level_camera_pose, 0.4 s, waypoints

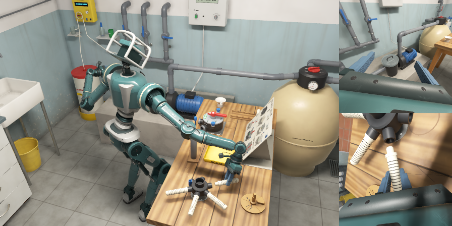R 266 1218 1130, -35 86 -37, -21 31 93, 24. L -507 1034 2229, 81 20 55, 48 28 -83, 110. Base. Camera 2058, -2 55 83, 100 4 0
R567805533465586463479531593024 L373758807581520555548528417110 B500500500

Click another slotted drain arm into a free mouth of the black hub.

R565806532464586463481532593000 L373759807
